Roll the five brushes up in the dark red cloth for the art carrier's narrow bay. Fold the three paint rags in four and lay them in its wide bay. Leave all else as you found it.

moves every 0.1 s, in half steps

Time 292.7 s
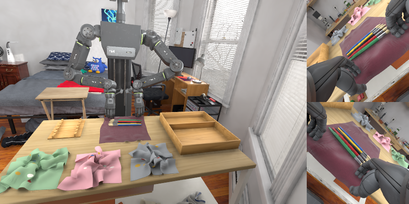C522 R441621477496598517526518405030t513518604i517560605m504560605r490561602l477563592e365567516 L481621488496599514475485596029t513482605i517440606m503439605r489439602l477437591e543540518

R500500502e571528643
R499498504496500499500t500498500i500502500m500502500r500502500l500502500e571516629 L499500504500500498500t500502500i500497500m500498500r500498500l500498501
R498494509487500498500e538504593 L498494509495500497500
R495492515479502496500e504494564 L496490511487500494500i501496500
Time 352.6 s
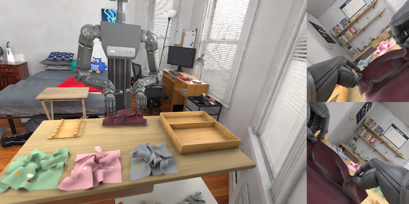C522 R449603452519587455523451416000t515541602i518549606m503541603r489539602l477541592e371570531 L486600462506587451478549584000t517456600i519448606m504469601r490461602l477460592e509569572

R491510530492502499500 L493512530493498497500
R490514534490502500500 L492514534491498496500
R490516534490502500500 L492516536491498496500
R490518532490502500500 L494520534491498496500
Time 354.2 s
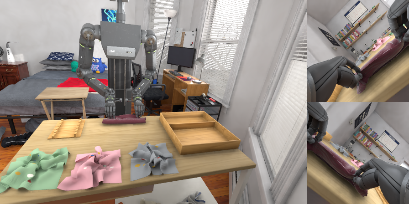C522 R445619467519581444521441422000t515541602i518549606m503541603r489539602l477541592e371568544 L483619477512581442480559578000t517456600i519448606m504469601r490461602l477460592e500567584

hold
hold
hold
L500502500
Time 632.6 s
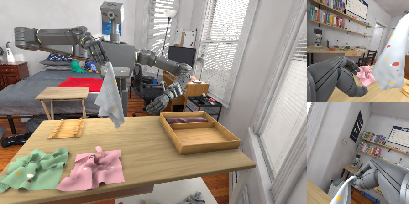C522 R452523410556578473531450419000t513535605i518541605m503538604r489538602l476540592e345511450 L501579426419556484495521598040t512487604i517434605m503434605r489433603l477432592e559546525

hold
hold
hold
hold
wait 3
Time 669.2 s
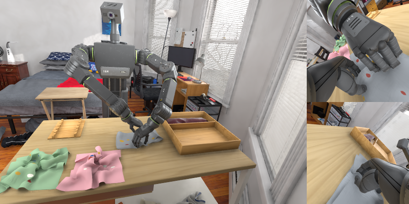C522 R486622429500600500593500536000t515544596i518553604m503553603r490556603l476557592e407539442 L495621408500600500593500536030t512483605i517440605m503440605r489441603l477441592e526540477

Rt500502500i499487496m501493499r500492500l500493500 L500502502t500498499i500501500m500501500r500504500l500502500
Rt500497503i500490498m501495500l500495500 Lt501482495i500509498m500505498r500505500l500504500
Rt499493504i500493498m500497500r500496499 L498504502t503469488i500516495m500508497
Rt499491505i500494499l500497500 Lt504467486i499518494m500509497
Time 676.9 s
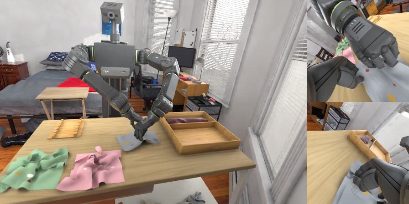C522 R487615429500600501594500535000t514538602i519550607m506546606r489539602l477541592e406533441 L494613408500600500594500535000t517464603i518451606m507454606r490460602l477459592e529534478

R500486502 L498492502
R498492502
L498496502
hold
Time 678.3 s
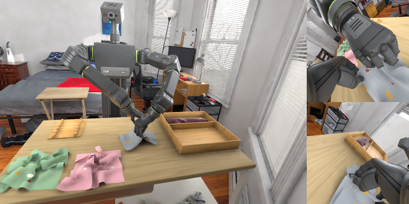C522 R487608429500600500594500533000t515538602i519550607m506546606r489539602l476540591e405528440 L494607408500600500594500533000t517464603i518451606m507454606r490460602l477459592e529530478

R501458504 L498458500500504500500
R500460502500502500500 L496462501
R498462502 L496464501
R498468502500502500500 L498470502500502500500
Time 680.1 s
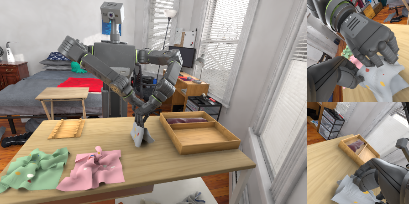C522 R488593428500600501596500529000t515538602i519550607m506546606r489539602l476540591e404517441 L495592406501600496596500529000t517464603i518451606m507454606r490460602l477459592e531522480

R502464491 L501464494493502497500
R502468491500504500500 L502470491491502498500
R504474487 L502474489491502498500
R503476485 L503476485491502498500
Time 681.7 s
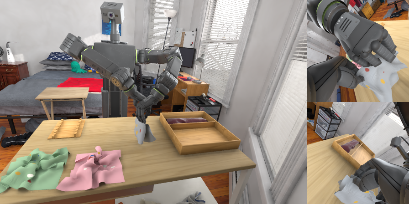C522 R491584422500600500597500526000t515538602i519550607m506546606r489540603l476540591e406514442 L496583400503599487597500526000t517464603i518451606m507454606r490460602l477459592e530519479

hold
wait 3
R496498503 L496498503
R494498501 L494498501 B500501500
R492498501 L492498501 B500503500
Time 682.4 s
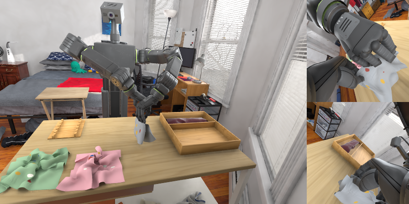C522 R491584422500600500597500526000t515538602i519550607m506546606r489540603l476540591e405514442 L496583400503599487597500526000t517464603i518451606m507454606r490460602l477459592e530519479

R490498500 L490498500 B500504500
R488498500 L490498500 B500505500
R486498499 L486498499 B500506500
R481498497 L481498497 B500507500
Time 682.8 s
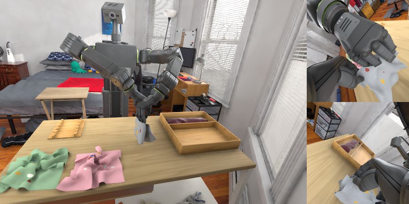C522 R491584422500600500597500526000t515538602i519550607m506546606r489540603l476540591e406514442 L497583400503599487597500526000t517464603i518451606m507454606r490460602l477459592e531519479

R479498498 L479500498 B500508500
R475500497 L477500496 B500510500
R473500497 L473498497 B500511500
R471500495 L473498495 B500512500
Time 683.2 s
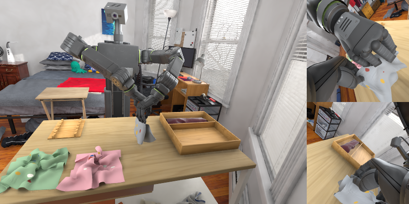C522 R491584422500600500597500526000t515538602i519550607m506546606r489540603l476540591e406513442 L497583400503599487597500526000t517464603i518451606m507454606r490460602l477459592e533519479

R469498496 L471498495 B500512500
R466498494 L466498494 B500513500
R464498494 L464498494 B500514500
R464498492 L462498493 B500515500
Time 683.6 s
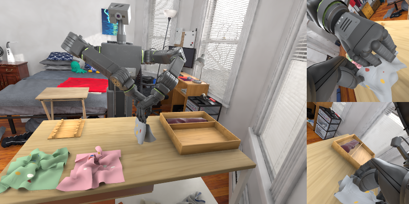C522 R491584422500600500597500526000t515538602i519550607m506546606r489540603l476540591e407512443 L497583400503599487597500526000t517464603i518451606m507454606r490460602l477459592e535519478

R462498493 L462498493 B500515500
R462498493 L460498493 B500516500
R458498492 L460498493 B500517500
R458498492 L458498492 B500517500
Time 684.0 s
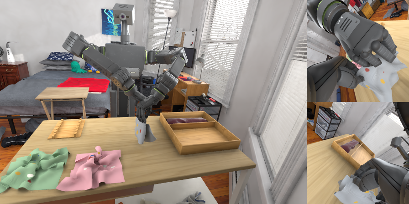C522 R491584422500600500597500526000t515538602i519550607m506546606r489540603l476540591e408512444 L497583400503599487597500526000t517464603i518451606m507454606r490460602l477459592e537519478

R458498492 L458498492 B500517500
R456498492 L456498492 B500518500
R453498490 L456498492 B500519500
R456500492 L456498492 B500518501
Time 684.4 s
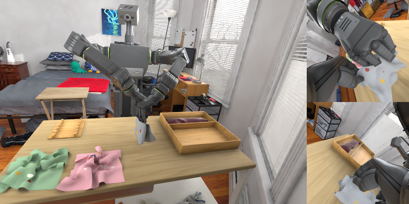C522 R491584422500600500597500526000t515538602i519550607m506546606r489540603l476540591e409511446 L497583400503599487597500526000t517464603i518451606m507454606r490460602l477459592e540519477

R458500492 L456498492498500500500 B500518501
R456498492 L455498490 B500518500
R453498490 L455498490 B500518499
R455498490 L456500492 B500518500
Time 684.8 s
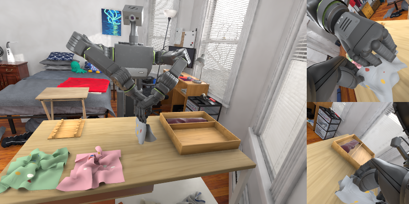C522 R491584422500600500597500526000t515538602i519550607m506546606r489540603l476540591e410511448 L497583400503599487597500526000t517464603i518451606m507454606r490460602l477459592e541520477

R456498492 L456500492 B500518500
R458498494 L458500494 B500517500
R460498493 L462498493 B500517500
R460498491 L460498493 B500516501
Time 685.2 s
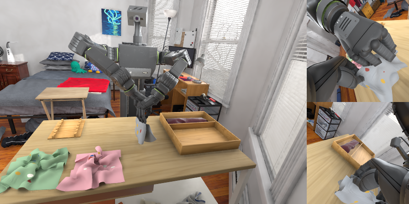C522 R491584422500600500597500526000t515538602i519550607m506546606r489540603l476540591e411512450 L497583400503599487597500526000t517464603i518451606m507454606r490460602l477459592e543521477

R462498491 L462498493 B500516500
R464498492 L464498492 B500515500
R464498494 L464498494 B500515500
R466498494 L467498496 B500513500
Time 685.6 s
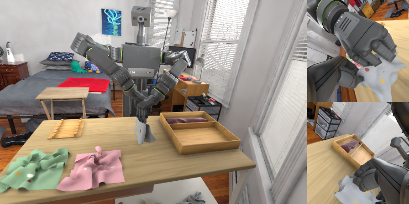C522 R491584422500600500597500526000t515538602i519550607m506546606r489540603l476540591e413512452 L497583400503599487597500526000t517464603i518451606m507454606r490460602l477459592e543523477

R469498496 L469498496 B500513500
R471498495 L471498495 B500512500
R473500497 L475498497 B500511500
R479500496 L477498498 B500509500
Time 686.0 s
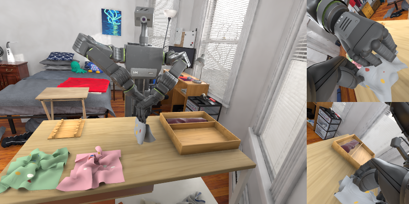C522 R491584422500600500596500526000t515538602i519550607m506546606r489540603l476540591e414512454 L497583399503599487597500526000t517464603i518451606m507454606r490460602l477459592e542525478

R479500498 L479498498 B500509500
R481498497 L480498500 B500508500
R484498499 L486498501 B500507500
R488498500 L488498502 B500505500
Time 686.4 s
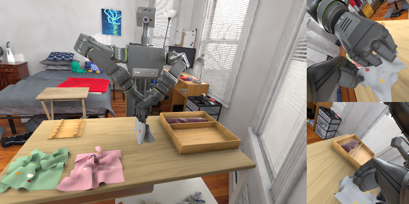C522 R491584422500600500597500526000t515538602i519550607m506546606r489540603l476540591e415513456 L496583399503599487597500526000t517464603i518451606m507454606r490460602l477459592e541526478

R490498500 L490498502 B500504500
R492498501
L496498503 B500502500
R498498502
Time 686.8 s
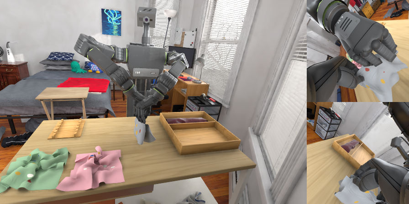C522 R490584422500600500597500526000t515538602i519550607m506546606r489540603l476540591e415513456 L496583399503599487597500526000t517464603i518451606m507454606r490460602l477459592e540527479

hold
hold
hold
hold
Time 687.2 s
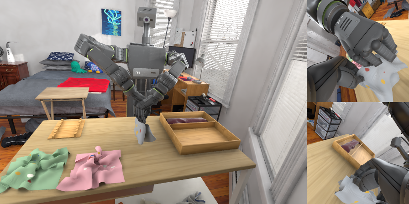C522 R490584421500600500597500526000t515538602i519550607m506546606r489540603l476540591e415513456 L496583399503599486597500526000t517464603i518451606m507454606r490460602l477459592e540527479

hold
R509500504 L510500508
R518504507 L518504511
R530508511 L531508515
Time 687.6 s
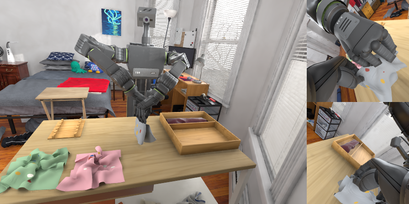C522 R492585422500600500597500526000t515538602i519550607m506546606r489540603l476540591e416513456 L497584400503599486597500526000t517464603i518451606m507454606r490460602l477459592e542526479

R541512515 L542512517e549508503
R548514518 L548514519e558512504
R552516517 L552516519
R552514517 L552514519
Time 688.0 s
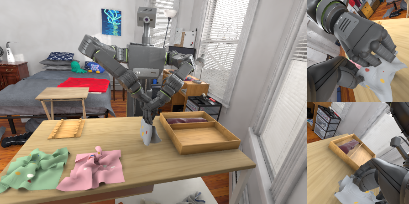C522 R499587424500600501597500526000t515538602i519550607m506546606r489540603l476540591e421513455 L505586402503599486597500526000t517464603i518451606m507454606r490460602l477459592e551527480

R550516517 L550516519
R550516515 L550516517
R550516515 L550514517
R550514515 L550514517
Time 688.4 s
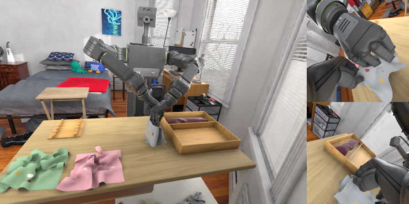C522 R507590426500600501597500526000t515538602i519550607m506546606r489540603l476540591e428515453 L513589404503599486597501526000t517464603i518451606m507454606r490460602l477459592e559527481

R550510517 L550512517
R548508516 L550508517
R546506516 L548506516
R546504516 L546502516
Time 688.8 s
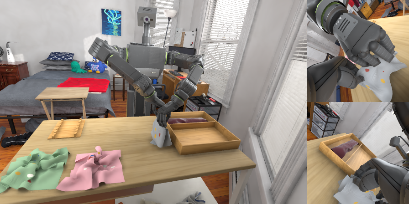C522 R515592428500600500596500526000t515538602i519550607m506546606r489540603l476540591e434516452 L521591407503599486597501526000t517464603i518451606m507454606r490460602l477459592e566527483

R545502514 L543502514
R543502512 L543502514
R541502515 L541502515
R541502515 L543502514
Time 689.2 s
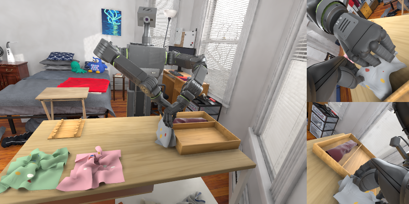C522 R523592430500600501597500526000t515538602i519550607m506546606r489539603l476540591e441516452 L528592408503599486597501526000t517464603i518451606m507454606r490460602l477459592e571527486

R541504513 L541504515
R539506513 L541506515
R539508513e533520502 L539508513
R537508513e529526501 L537508513
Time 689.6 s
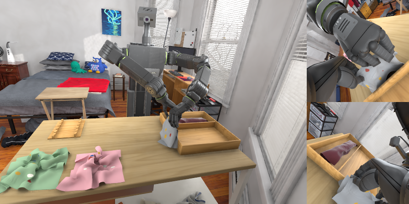C522 R529593432500600500597500526000t515538602i519550607m506546606r489539603l476540591e446518453 L535593410503599486597501526000t517464603i518451606m507454606r490460602l477459592e576528488

R537508513e529524503 L537508513
R537508511e531520504 L535508514
R535512512e535522504 L535510512
R535512512 L535512512
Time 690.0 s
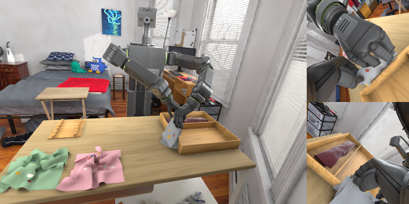C522 R536595434500600501597500526000t515538602i519550607m506546606r489539602l476540591e451521453 L541595412503599486597501526000t517464603i518451606m507454606r490460602l477459592e580529490

R533514512 L535514512
R532512510 L533514512
R531512513 L531512513
R530510511 L530512511
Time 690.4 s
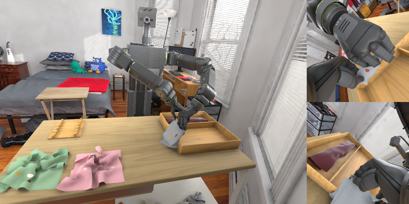C522 R541598435500600501597500526000t515538602i519550607m506546606r489539602l476540591e457524454 L547597414503599486597501526000t517464603i518451606m507454606r490460602l477459592e583530492

R530510511 L530510511
R528510511 L530510511
R527510511 L526510509
R522508508 L522508508
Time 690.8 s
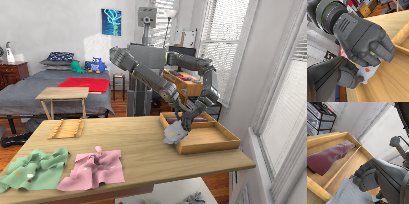C522 R546600437500600501597500526000t515538602i519550607m506546606r489539602l476540591e462526455 L552599415503599486597501526000t517464603i518451606m507454606r490460602l477459592e585532494

R516504507 L516504507
R509502504
hold
hold
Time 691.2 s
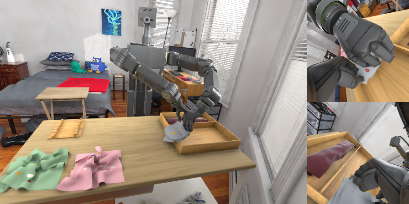C522 R548600437500600500597500526000t515538602i519550607m506546606r489539602l476540591e464527456 L554600415503599486597501526000t517464603i518451606m507454606r490460602l477459592e586532494

L498498502
hold
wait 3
B500506500
B500518500
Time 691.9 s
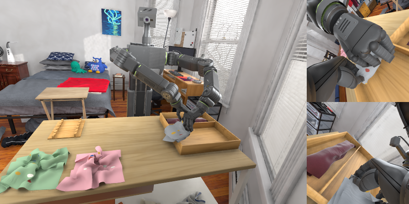C522 R549600437500600500597500526000t515538602i519550607m506546606r489539602l476540591e465527456 L555599415503599486597500526000t517464603i518451606m507454606r490460602l477459592e586532495

B500533500
B500545500
B500553500
B500556500
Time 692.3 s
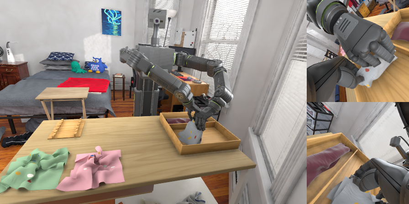C522 R568600442500600500597500526000t515538602i519550607m506546606r489539602l476540591e481527461 L574600420503599486597501526000t517464603i518451606m507454606r490460602l477459592e602532499

B500554500
B500547500
B500536500
B500522500
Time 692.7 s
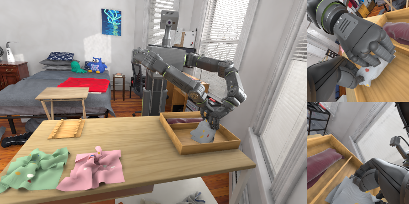C522 R585600447499600500597501526000t515538602i519550607m506546606r489539602l476540591e499527466 L591600425503599486597501526000t517464603i518451606m507454606r490460602l477459592e621532504

hold
hold
L492498501
hold
